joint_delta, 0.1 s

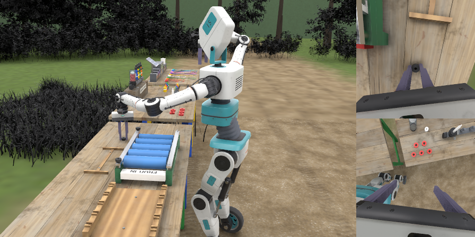R joints 9 130 19 96 -45 108 -162, 309 -403 427, 0 0 -100, 0 -100 0, 128. L joints 66 39 -66 69 70 -91 151, 562 305 17, 0 0 -100, 82 57 0, 25. Torso joints 367. Base. Camera -497 1870 721, 39 -87 -29, -91 -41 1

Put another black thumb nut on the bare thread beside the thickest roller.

R501499500500500500500500 L510504505509504484504475 B500500500
